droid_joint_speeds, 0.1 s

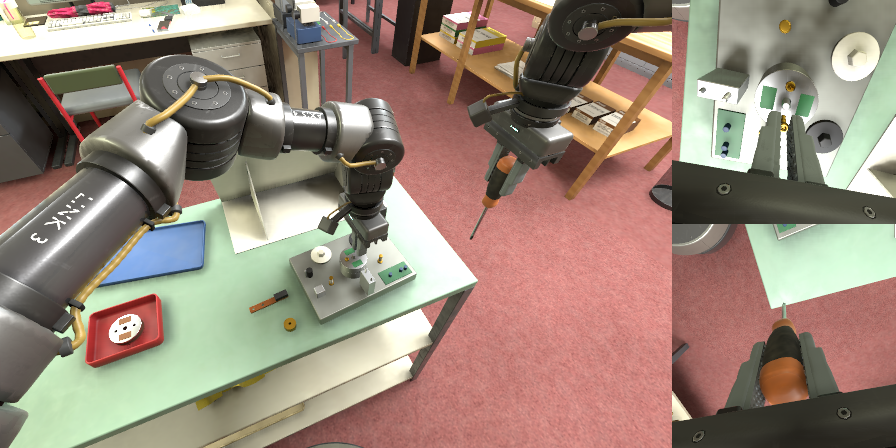R joints 125 27 -127 97 -67 28 -137, 554 -260 280, 0 0 -100, 92 39 0, 29. L joints 94 -10 -114 67 -68 14 108, 545 -33 95, 0 0 -100, 88 48 0, 8. Torso joints 716. Base. Camera 128 2 649, 65 2 -76, 3 -100 0

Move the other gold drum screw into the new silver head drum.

[0.00, 0.00, 0.00, 0.00, 0.00, 0.00, 0.00, 1.00, -0.06, -0.01, -0.03, -0.03, 0.03, -0.04, -0.01, 1.00, -0.001, 0.000, 0.000, 0.00]
